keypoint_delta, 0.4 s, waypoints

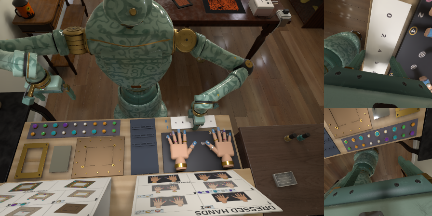R -387 657 388, 1 100 6, -100 1 -6, 110. L 213 880 394, 0 100 0, 6 0 -100, 70. Base. Camera 1682, 5 88 47, 100 -5 0

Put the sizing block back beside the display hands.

R500500500 L500503500499500508500500492 B500500500
